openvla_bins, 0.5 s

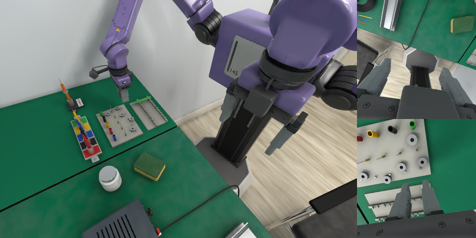R -235 -95 759, -8 67 74, -56 -65 52, 24. L 136 21 346, -7 67 74, -70 -57 44, 94. Base. Camera 600, 7 -67 -74

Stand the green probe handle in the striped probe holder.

164 122 168 172 179 87 64 128 128 128 128 128 128 255 128 128 128
